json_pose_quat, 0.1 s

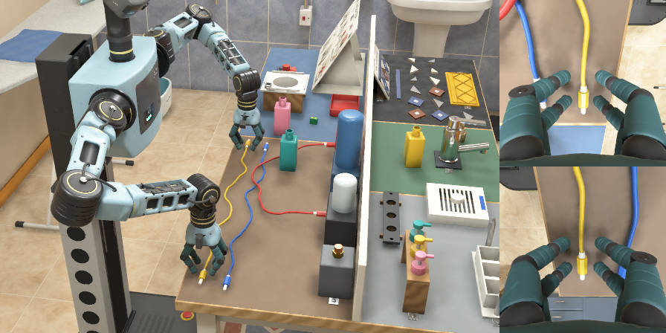R 319 -314 25, 0 0 -100, 100 0 0, 28, tips 18 -22 131, 19 22 131, -19 22 131, -19 -22 131. L 320 303 24, 0 0 -100, -100 0 0, 28, tips 19 22 131, 19 -22 131, -19 -22 131, -19 22 131. Base. Camera 650 -1605 1136, -14 84 -53, 99 16 0
{"right": {"position": [0.319, -0.314, 0.025], "rotation": [0.001, -0.708, -0.707, 0.002], "gripper": 0.028, "thumb": [0.018, -0.022, 0.131], "index": [0.019, 0.022, 0.131], "middle": [-0.019, 0.022, 0.131], "ring": [-0.019, -0.022, 0.131]}, "left": {"position": [0.320, 0.303, 0.024], "rotation": [0.000, 0.706, -0.708, -0.002], "gripper": 0.028, "thumb": [0.019, 0.022, 0.131], "index": [0.019, -0.022, 0.131], "middle": [-0.019, -0.022, 0.131], "ring": [-0.019, 0.022, 0.131]}, "base": [0.000, 0.000, 0.000]}

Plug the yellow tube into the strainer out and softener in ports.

{"right": {"position": [0.319, -0.314, 0.014], "rotation": [0.000, -0.708, -0.707, 0.001], "gripper": 0.021, "thumb": [0.018, -0.016, 0.131], "index": [0.019, 0.016, 0.131], "middle": [-0.019, 0.016, 0.131], "ring": [-0.019, -0.016, 0.131]}, "left": {"position": [0.320, 0.303, 0.013], "rotation": [0.000, 0.706, -0.708, -0.001], "gripper": 0.020, "thumb": [0.019, 0.015, 0.131], "index": [0.019, -0.016, 0.131], "middle": [-0.019, -0.016, 0.131], "ring": [-0.019, 0.016, 0.131]}}
